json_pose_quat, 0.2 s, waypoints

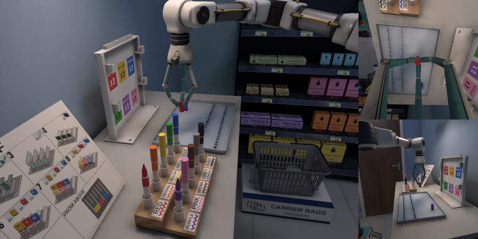R 647 -214 125, 0 0 -100, 89 -46 0, 10, tips 0 -13 198, 10 6 198, -8 6 198. Base. Camera 450 578 487, 22 -86 -46, -97 -24 -3
{"arm": {"position": [0.647, -0.214, 0.125], "rotation": [0.000, -0.855, -0.519, -0.002], "gripper": 0.010, "thumb": [0.000, -0.013, 0.198], "index": [0.010, 0.006, 0.198], "middle": [-0.008, 0.006, 0.198]}, "base": [0.000, 0.000, 0.000]}

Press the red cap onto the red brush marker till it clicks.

{"arm": {"position": [0.645, -0.169, 0.180], "rotation": [0.000, -0.855, -0.519, -0.001], "gripper": 0.013, "thumb": [0.000, 0.006, 0.191], "index": [-0.013, -0.008, 0.187], "middle": [0.015, -0.009, 0.186]}}
